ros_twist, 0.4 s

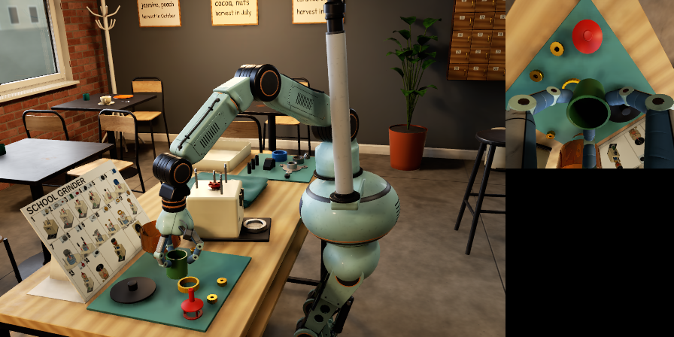R 316 554 118, 5 2 -100, 96 29 5, 50, tips 0 -34 140, 28 15 135, -29 15 135. Base. Camera -223 1511 738, 30 -90 -33, -95 -31 -3

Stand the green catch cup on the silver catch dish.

twist: {linear: {x: -0.048, y: -0.212, z: 0.101}, angular: {x: 0.00, y: 0.01, z: -0.05}}
gripper: {position: 0.035}
thumb: {thumb_x: 0.000, thumb_y: 0.000, thumb_z: 0.000}
index: {index_x: 0.001, index_y: 0.003, index_z: 0.003}
middle: {middle_x: 0.000, middle_y: 0.000, middle_z: 0.000}
cmd_vel: {linear: {x: 0.000, y: 0.000}, angular: {z: 0.000}}
